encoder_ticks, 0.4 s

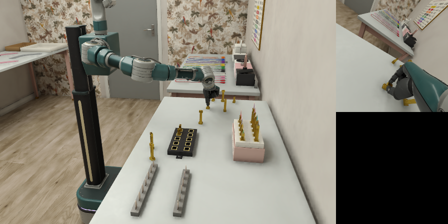R joints 82 29 -94 62 121 -53 -58, 652 -40 38, 2 7 -100, 22 97 7, 0, tips 15 35 125, 16 55 126, 6 44 71, -10 40 64, -21 39 57. Torso joints 666. Base. Camera 687 -1475 579, -17 91 -39, 98 17 -2
2983,2381,982,2759,3429,1444,1389,0,15,35,125,16,55,126,6,44,71,-10,40,64,-21,39,57,666,0,0,2048

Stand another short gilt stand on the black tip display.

3040,2471,968,2870,3399,1463,1507,0,15,38,124,16,51,125,6,44,70,-10,41,63,-21,39,57,666,0,0,2048
